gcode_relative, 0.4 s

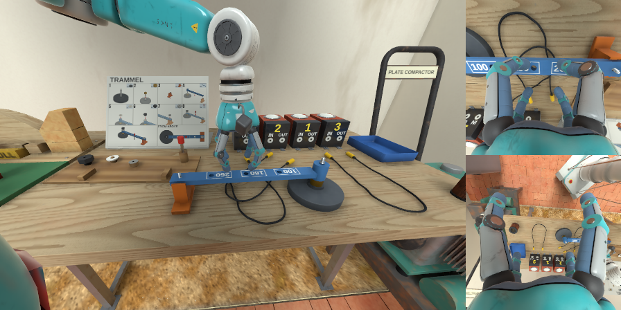R 422 -269 415, 0 0 -100, 0 100 0, 126, tips 0 -73 123, 72 0 123, 0 72 123, -72 0 123. L 399 220 108, 3 -2 -100, -100 7 -3, 58, tips 0 36 122, 36 0 123, 0 -35 123, -36 0 123. Base. Head 36 28. Camera 150 53 279, 71 52 -47, 59 -81 0

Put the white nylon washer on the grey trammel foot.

T2 G91 G1 X-17.1 Y65.0 Z64.1 A0.4 B0.2 C1.0 S58.8
